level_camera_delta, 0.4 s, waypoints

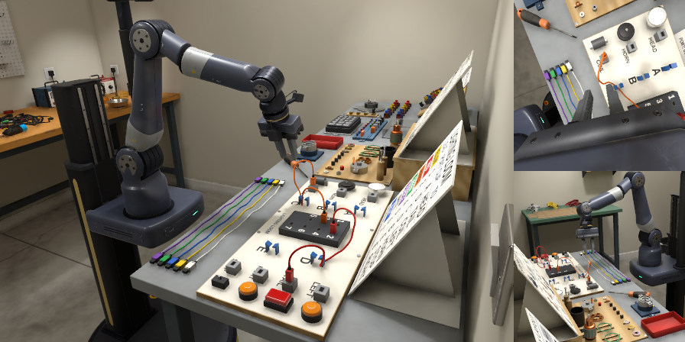R 69 354 1002, 23 93 28, 82 -3 -57, 27. Base. Camera 511, -2 37 93, 100 6 0

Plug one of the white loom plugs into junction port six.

R483512567528488487500 B500500500
